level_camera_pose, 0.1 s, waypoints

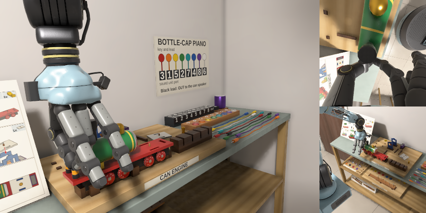R -173 165 386, -1 100 -1, 80 0 -60, 0, tips 0 -11 175, 30 110 168, 0 9 178, -30 115 165. Camera 280, -1 19 98, 100 6 0
R457541347499600499580500440000t500500500i500500500m500500500r500500500

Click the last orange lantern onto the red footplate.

R457542347t500502499m500496499r500502499
